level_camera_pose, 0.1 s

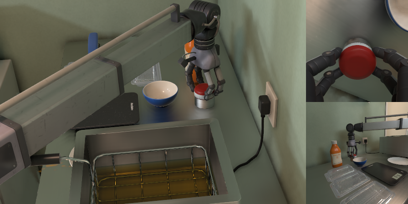R 101 813 1311, 0 100 0, -58 0 81, 45, tips 19 -30 146, 18 31 146, -18 31 146, -18 -29 146. Camera 1763, -4 54 84, 100 7 0
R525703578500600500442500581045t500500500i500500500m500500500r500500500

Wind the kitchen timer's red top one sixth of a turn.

R525703578500600500447500585031t499524493i500466488m500467488r500532488
